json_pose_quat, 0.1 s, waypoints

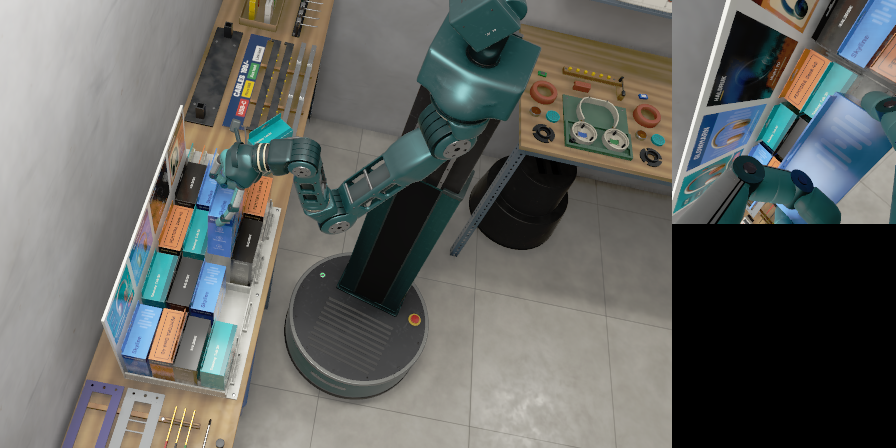R 349 -410 378, 22 -49 -84, -19 83 -53, 107, tips 0 28 101, 67 39 153, -69 40 152. Base. Camera 1040 0 1594, -52 -9 -85, -41 90 15
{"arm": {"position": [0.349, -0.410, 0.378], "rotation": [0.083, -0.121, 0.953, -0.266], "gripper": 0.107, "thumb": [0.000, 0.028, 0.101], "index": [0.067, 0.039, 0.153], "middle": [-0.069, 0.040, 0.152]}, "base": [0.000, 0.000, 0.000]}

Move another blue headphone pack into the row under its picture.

{"arm": {"position": [0.414, -0.361, 0.376], "rotation": [0.077, -0.123, 0.953, -0.267], "gripper": 0.092, "index": [0.059, 0.034, 0.154], "middle": [-0.061, 0.036, 0.154]}}
